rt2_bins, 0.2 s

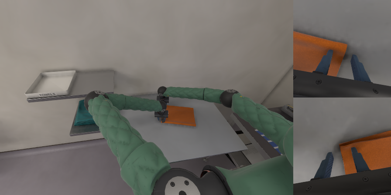R 932 63 24, 14 -14 -98, -24 -97 11, 44. L 765 108 24, 18 -15 -97, 24 97 -11, 44. Base. Camera 31 334 966, 73 -9 -67, -10 -99 2

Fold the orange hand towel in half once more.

0 128 128 125 128 128 128 154 128 128 124 128 128 128 154 128 128 128
